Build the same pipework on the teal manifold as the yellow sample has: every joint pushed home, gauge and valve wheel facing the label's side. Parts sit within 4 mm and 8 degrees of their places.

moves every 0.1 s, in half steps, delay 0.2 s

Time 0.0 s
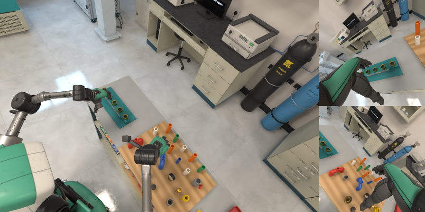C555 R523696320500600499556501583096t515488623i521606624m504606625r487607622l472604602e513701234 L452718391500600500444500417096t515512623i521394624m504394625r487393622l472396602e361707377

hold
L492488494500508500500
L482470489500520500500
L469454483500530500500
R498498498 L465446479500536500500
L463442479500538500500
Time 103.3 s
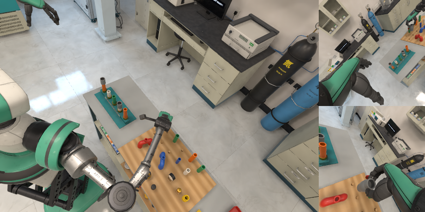C555 R532723371500600500520500598027t515525624i524567625m506567625r490542556l478541551e495677270 L382638447500600500408500462096t515512623i521394624m504394625r487393622l472396602e323659414

R461496539500460500500
R461496539500460500500
R461498537500460500500
R461498537502460500500
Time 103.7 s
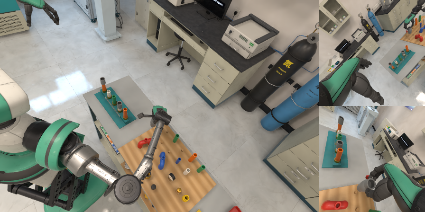C555 R524723379500600500492500600027t515525624i524567625m506567625r490542556l478541551e500677277 L382638447500600500408500462096t515512623i521394624m504394625r487393622l472396602e323659414

R461496537502460500500
R461496537500462500500
R459496537500462500500
R459496537500460502500
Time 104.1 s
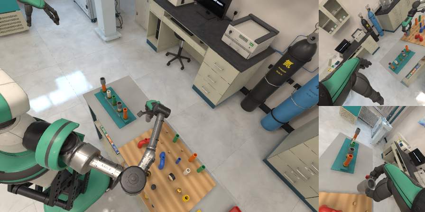C555 R516722387500600501464499593027t515525624i524567625m506567625r490542556l478541551e504677285 L382638447500600500408500462096t515512623i521394624m504394625r487393622l472396602e323659414

R459496537500460502500
R459496537500460500500
R459498537500460500500
R457498537500460500500
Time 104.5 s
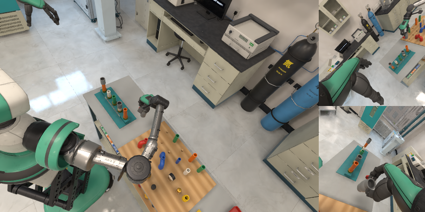C555 R507722396499600500437499578027t515525624i524567625m506567625r490542556l478541551e507677296 L383638447500600500408500462096t515512623i521394624m504394625r487393622l472396602e323659414

R457498537500460500500
R457496537500460500500
R457496537500460500500
R455496537500460500500
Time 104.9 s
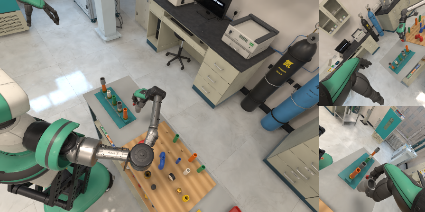C555 R499721402499600500420499560027t515525624i524567625m506567625r490542556l478541551e509677308 L382638447500600500408500462096t515512623i521394624m504394625r487393622l472396602e323659414

R455498537500460500500e498490568
R455498537500462500500
R455496537500462498500
R451496540500460500500
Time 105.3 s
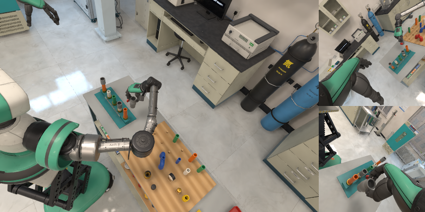C555 R491721410499600500406499535027t515525624i524567625m506567625r490542556l478541551e509676322 L382638447500600500408500462096t515512623i521394624m504394625r487393622l472396602e323659414

R451496540500460500500
R451498540500460500500
R451500540500460500500
R449498540500460500500
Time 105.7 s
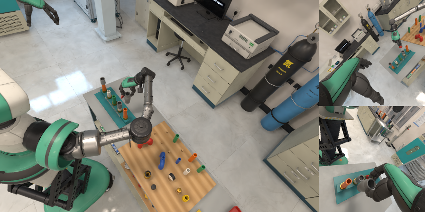C555 R481721418499600499400499507027t515525624i524567625m506567625r490542556l478541551e505676338 L382638447500600500408500462096t515512623i521394624m504394625r487393622l472396602e323659414

R447498540500460498500
R445498542500460498500
R445500542500460500500e446492580
R443500544500460500500
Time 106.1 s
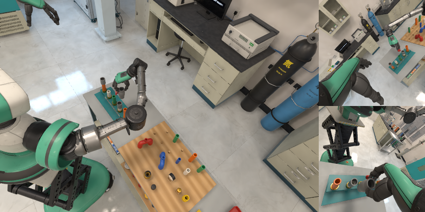C555 R470721426499600499402499479027t515525624i524567625m506567625r490542556l478541551e497676354 L382638447500600500408500462096t515512623i521394624m504394625r487393622l472396602e323659414

R441502544500460500500
R437508546500460498500
R437512548500462498500
R441522544502466498500
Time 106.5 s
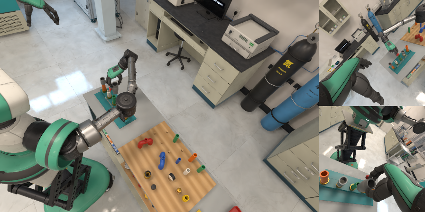C555 R459722435499600498412498452027t515525624i524567625m506567625r490542556l478541551e483675369 L382638447500600500408500462096t515512623i521394624m504394625r487393622l472396602e323659414

R451536534502472500500
R469540521500480500500
R484534510
R496522504
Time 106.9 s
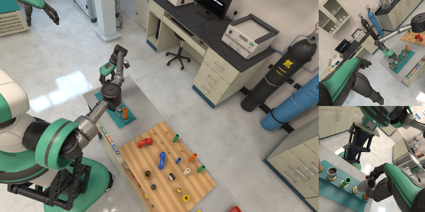C555 R449728443499600498424498436027t515525624i524567625m506567625r490542556l478541551e465678381 L382638447500600500408500462096t515512623i521394624m504394625r487393622l472396602e323659414

R500512500
hold
hold
Rt500512497i500494499m500496499r500501500l500501500
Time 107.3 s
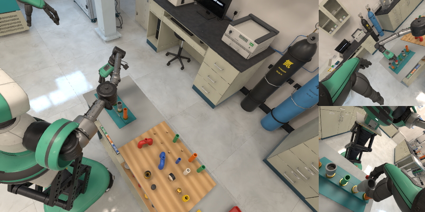C555 R448731443500600498424498435027t515525624i524567625m506567625r490542556l478541551e463679381 L383638447500600500408500462096t515512623i521394624m504394625r487393622l472396602e323659414

R500498500500498500500
hold
R500498498502498500500
R500500496502496500500
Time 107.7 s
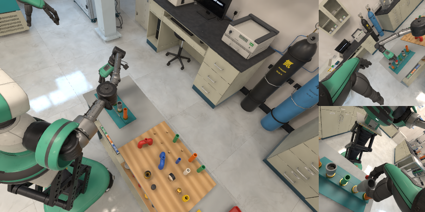C555 R448731443500600498425498434027t514525624i525567626m506567625r490543556l478542551e462679382 L382638447500600500408500462096t515512623i521394624m504394625r487393622l472396602e323659414

R502502494502494500500
R500508496502496500500
R500510500
R500510500t502512497i499493498
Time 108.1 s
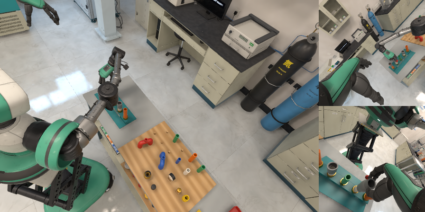C555 R448732442500600500427500432027t514525624i525567626m506567625r490543556l478542551e465680381 L382638447500600500408500462096t515512623i521394624m504394625r487393622l472396602e323659414

R500510500
R500510500
R500510500
R500510498
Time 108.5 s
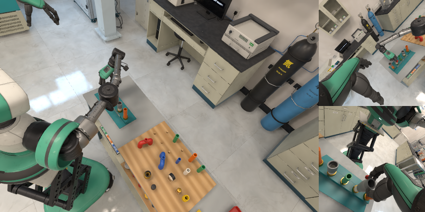C555 R448734443500600500427500432027t515525624i525567625m506567625r490543556l478542551e464681381 L382638447500600500408500462096t515512623i521394624m504394625r487393622l472396602e323659414

R498512498
R500510500
R500510500
R500510500
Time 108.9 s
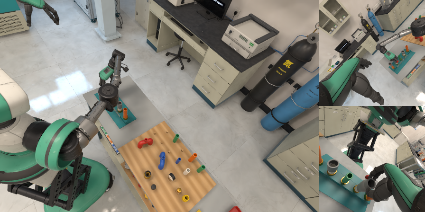C555 R448737442500600500427500432027t515525624i525567625m506567625r490543556l478542551e464682381 L382638447500600500408500462096t515512623i521394624m504394625r487393622l472396602e323659414

R498508500
hold
hold
hold
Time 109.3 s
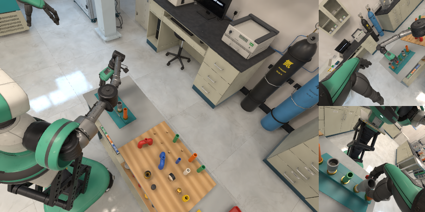C555 R448738443500600500427500432027t515525624i525567625m506567625r490543556l478542551e464683381 L382638447500600500408500462096t515512623i521394624m504394625r487393622l472396602e323659414

Rt501506499i499497499m500497499
R502500500t500501500i500500501m500499500
Rt500499500i500501500m500501500
Rt500499500i500502500m500502500
Rt500498500m500503500
R500496498t500497500i500503500m500503500
R500484498t500494500i500506500m500506500r500499502l501498502
R500466498t501496500r500498506l500499503e510478498
